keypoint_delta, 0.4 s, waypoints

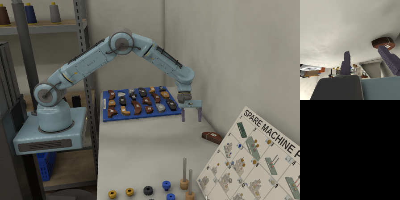R 143 522 1061, -2 91 -41, 100 1 -4, 63. Base. Camera 1367, -1 37 93, 100 3 0

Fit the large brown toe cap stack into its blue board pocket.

R533502425573499466547498561
